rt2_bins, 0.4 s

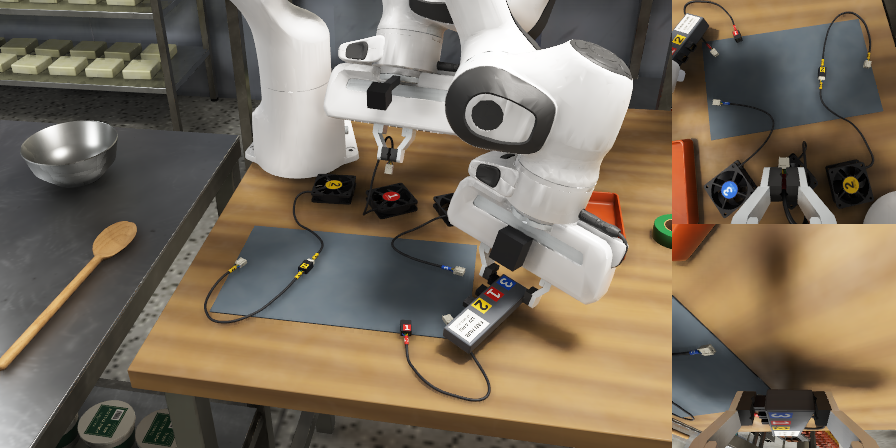R 426 -57 41, 7 -24 -97, 61 78 -15, 47. L 245 -206 114, 48 -14 -87, -27 -96 0, 4. Camera 1152 -169 614, -82 -11 -56, -10 99 -4

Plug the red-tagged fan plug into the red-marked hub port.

0 109 90 138 101 169 57 138 137 124 135 125 119 123 255
